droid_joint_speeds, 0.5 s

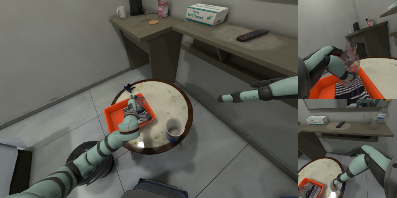R joints -7 141 78 138 -115 97 -41, 444 -106 966, 45 53 -71, 57 -79 -22, 81, tips 13 -10 103, 18 89 104, 3 90 105. L joints 31 30 -28 125 -5 -93 120, 582 187 666, 65 -15 -75, -64 -64 -43, 52, tips 13 -6 105, 18 -71 105, 3 -72 105. Torso joints 57. Camera 295 22 1120, 56 21 -80, 22 -97 -10

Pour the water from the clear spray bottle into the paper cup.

[0.00, 0.00, 0.00, 0.00, 0.00, 0.00, 0.00, 0.00, 0.000, 0.000, 0.000, 0.000, 0.000, 0.000, 0.000, 0.000, 0.000, 0.08, -0.02, -0.44, 0.18, 0.00, -0.15, -0.36, 0.53, 0.000, 0.000, 0.000, 0.000, 0.000, 0.000, 0.000, 0.000, 0.000, 0.000]
